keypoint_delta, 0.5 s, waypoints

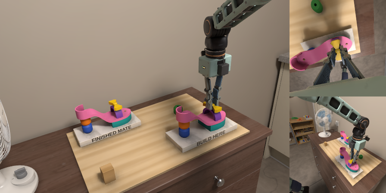R 216 437 760, 0 100 1, 89 0 46, 17. Base. Camera 1444, -4 46 89, 100 8 0

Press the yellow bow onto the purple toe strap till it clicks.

R500501500481500490519500510
